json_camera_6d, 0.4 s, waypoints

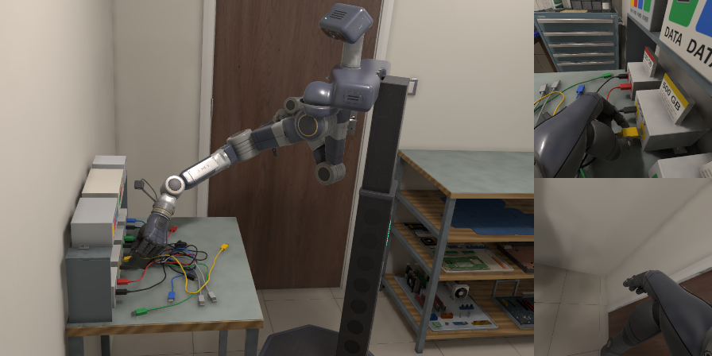R -19 -111 2239, -8 93 36, -95 -18 26, 96, tips 15 -12 123, 21 106 124, 4 106 125, -13 107 122, -28 104 102. L -386 226 1553, -62 78 8, -35 -36 86, 4, tips 15 -33 124, 17 -59 126, 7 -45 62, -10 -43 56, -22 -42 51. Base. Camera 834, 8 -93 -36
{"right": {"position": [-0.019, -0.111, 2.239], "rotation": [-0.302, 0.319, -0.898, -0.950, -0.178, 0.256], "gripper": 0.096, "thumb": [0.015, -0.012, 0.123], "index": [0.021, 0.106, 0.124], "middle": [0.004, 0.106, 0.125], "ring": [-0.013, 0.107, 0.122], "little": [-0.028, 0.104, 0.102]}, "left": {"position": [-0.386, 0.226, 1.553], "rotation": [-0.703, -0.508, -0.497, -0.349, -0.363, 0.864], "gripper": 0.004, "thumb": [0.015, -0.033, 0.124], "index": [0.017, -0.059, 0.126], "middle": [0.007, -0.045, 0.062], "ring": [-0.010, -0.043, 0.056], "little": [-0.022, -0.042, 0.051]}, "base": [0.000, 0.000, 0.000]}

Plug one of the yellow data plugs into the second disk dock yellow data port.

{"right": {"position": [-0.020, -0.111, 2.239], "rotation": [-0.302, 0.319, -0.898, -0.950, -0.177, 0.257], "gripper": 0.096, "thumb": [0.015, -0.012, 0.123], "index": [0.021, 0.106, 0.124], "middle": [0.004, 0.106, 0.125], "ring": [-0.013, 0.107, 0.122], "little": [-0.028, 0.104, 0.102]}, "left": {"position": [-0.390, 0.224, 1.553], "rotation": [-0.703, -0.511, -0.496, -0.346, -0.363, 0.865], "gripper": 0.000, "thumb": [0.019, -0.052, 0.117], "index": [0.019, -0.039, 0.118], "middle": [0.007, -0.045, 0.063], "ring": [-0.010, -0.042, 0.056], "little": [-0.021, -0.042, 0.051]}, "base": [0.000, 0.000, 0.000]}
